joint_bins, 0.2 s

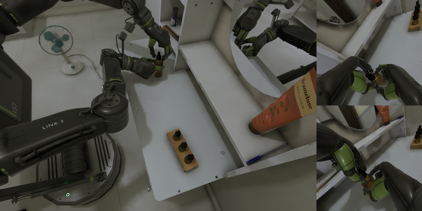R joints 79 -7 -102 77 -165 94 -2, 596 106 72, 79 39 -48, 44 -90 1, 21, tips 15 24 123, 15 75 125, 7 44 63, -10 43 56, -22 41 51. L joints 96 34 -94 82 87 -54 14, 600 106 117, 0 1 -100, -80 60 1, 26, tips 15 -26 125, 24 -67 126, 7 -67 125, -10 -41 63, -22 -41 58. Torso joints 277. Base. Camera 377 -387 594, 22 46 -86, 93 -37 4

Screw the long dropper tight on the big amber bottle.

128 128 128 128 128 128 128 16 128 128 128 128 128 128 128 128 128 128 128 128 128 128 128 137 121 116 143 84 108 228 70 128 128 128 128 128 128 128 128 128 128 128 129 128 128 128 128 128 128 128
